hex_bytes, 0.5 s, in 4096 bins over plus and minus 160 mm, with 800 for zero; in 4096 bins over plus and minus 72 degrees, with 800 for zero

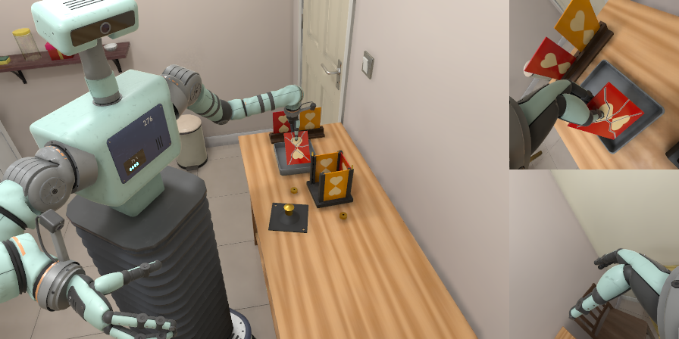R -150 426 270, 90 27 35, 36 -1 -93, 81, tips 13 -10 103, 18 89 104, 3 90 105. L 118 884 1275, 5 87 -50, 7 -50 -86, 0, tips 13 -35 104, 20 -44 105, 6 -44 105. Base. Camera 1008, -4 63 77, 100 6 0

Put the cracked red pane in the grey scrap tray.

80080080080080080000080080080080080080080080080080076992B7AA7FA7FDFE5800800800800800800800800800800800800
